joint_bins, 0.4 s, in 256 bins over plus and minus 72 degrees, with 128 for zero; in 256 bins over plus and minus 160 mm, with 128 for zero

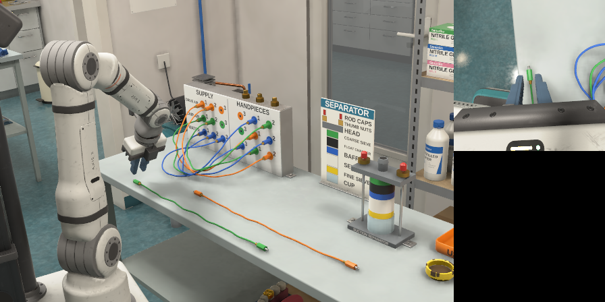R joints -42 -1 128 39 43 -87, 293 345 57, -11 49 -86, 98 21 -1, 19. Torso joints 337. Base. Camera -160 -1192 722, 40 84 -37, 89 -45 -6

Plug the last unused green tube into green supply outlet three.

128 129 128 129 128 125 45 128 128 128 128
